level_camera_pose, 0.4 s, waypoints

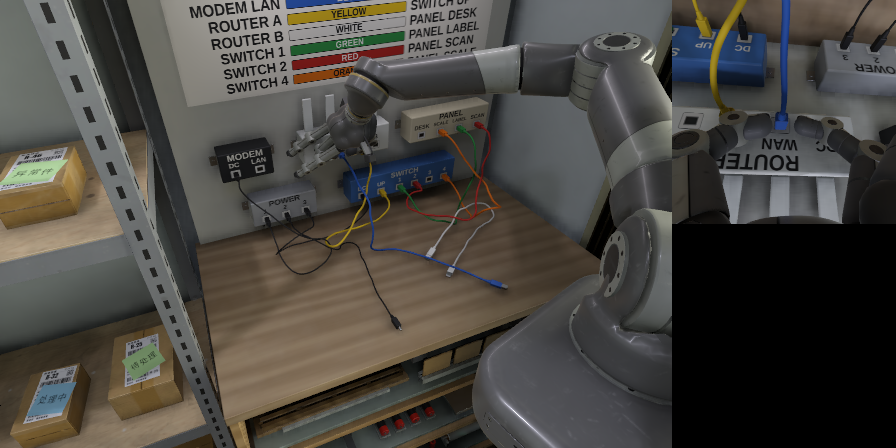R -7 483 959, -23 82 53, -92 0 -40, 22, tips 0 -24 157, 30 125 157, 0 21 160, -30 125 156. Base. Camera 711, -2 59 81, 100 4 0
R498621490477582553408500460022t500500500i500500500m500500500r500500500 B500500500

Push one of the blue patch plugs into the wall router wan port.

R500617486476582553408499460025t500498502i500501500
